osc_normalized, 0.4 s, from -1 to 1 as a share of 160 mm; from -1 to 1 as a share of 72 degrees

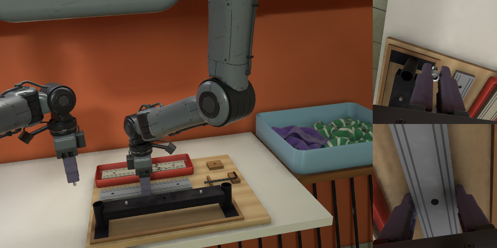R 335 -58 33, 0 0 -100, -100 0 0, 54. L 236 125 161, -1 -1 -100, 99 14 -1, 12. Base. Camera -605 -45 590, 92 -15 -36, -18 -98 -6

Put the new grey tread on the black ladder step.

[-0.003, -0.003, 0.037, 0.000, 0.000, 0.000, 0.07, 0.000, 0.000, 0.000, 0.000, 0.000, 0.000, 1.00, 0.000, 0.000, 0.000]
